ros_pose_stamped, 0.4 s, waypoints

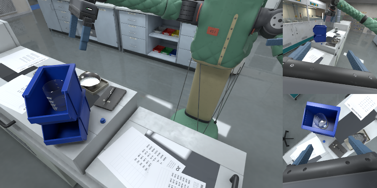R 859 -349 430, 38 -18 -91, -43 -91 0, 108. L 587 218 418, 38 -92 -11, -92 -37 -13, 110. Camera 1183 103 648, -62 -40 -67, -52 85 -2
right_pose: {position: {x: 0.8591, y: -0.3494, z: 0.4296}, orientation: {x: 0.953, y: -0.213, z: 0.210, w: 0.046}}
right_gripper: {position: 0.1080}
left_pose: {position: {x: 0.5871, y: 0.2179, z: 0.4184}, orientation: {x: 0.591, y: -0.453, z: 0.578, w: 0.333}}
left_gripper: {position: 0.1100}

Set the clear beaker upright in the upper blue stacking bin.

finished: true
